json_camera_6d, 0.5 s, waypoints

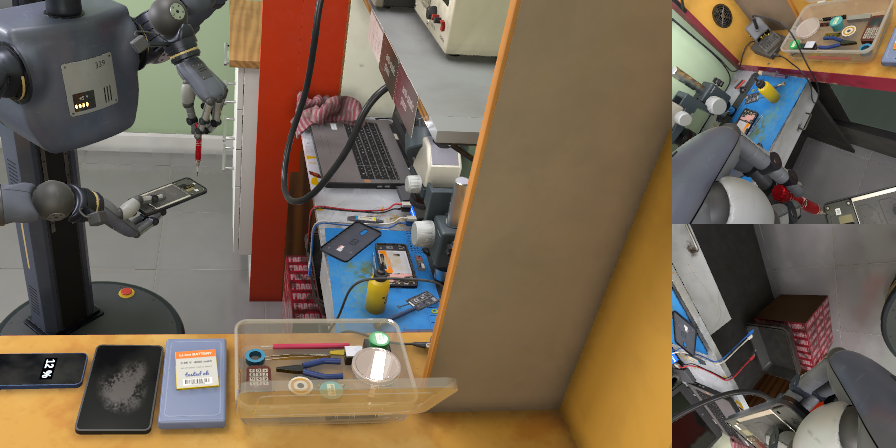R -356 -43 1457, 68 -47 56, 13 83 54, 1, tips 16 37 124, 21 54 125, 4 53 126, -11 49 120, -27 49 109. L -275 -188 1429, -20 81 55, -86 -41 30, 0, tips 15 -40 124, 25 -55 127, 5 -49 123, -10 -42 58, -22 -41 53. Camera 1711, 10 -83 -55
{"right": {"position": [-0.356, -0.043, 1.457], "rotation": [0.723, 0.296, -0.624, 0.128, 0.830, 0.542], "gripper": 0.001, "thumb": [0.016, 0.037, 0.124], "index": [0.021, 0.054, 0.125], "middle": [0.004, 0.053, 0.126], "ring": [-0.011, 0.049, 0.120], "little": [-0.027, 0.049, 0.109]}, "left": {"position": [-0.275, -0.188, 1.429], "rotation": [-0.466, 0.412, -0.783, -0.862, -0.412, 0.296], "gripper": 0.000, "thumb": [0.015, -0.040, 0.124], "index": [0.025, -0.055, 0.127], "middle": [0.005, -0.049, 0.123], "ring": [-0.010, -0.042, 0.058], "little": [-0.022, -0.041, 0.053]}}

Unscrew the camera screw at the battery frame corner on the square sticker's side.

{"right": {"position": [-0.356, -0.044, 1.457], "rotation": [0.723, 0.295, -0.625, 0.130, 0.830, 0.542], "gripper": 0.000, "thumb": [0.018, 0.065, 0.112], "index": [0.019, 0.032, 0.115], "middle": [0.004, 0.048, 0.124], "ring": [-0.011, 0.045, 0.118], "little": [-0.027, 0.049, 0.109]}, "left": {"position": [-0.222, -0.230, 1.467], "rotation": [-0.539, 0.382, -0.750, -0.821, -0.435, 0.369], "gripper": 0.000, "thumb": [0.016, -0.048, 0.122], "index": [0.022, -0.047, 0.124], "middle": [0.006, -0.049, 0.123], "ring": [-0.010, -0.042, 0.058], "little": [-0.021, -0.041, 0.053]}}
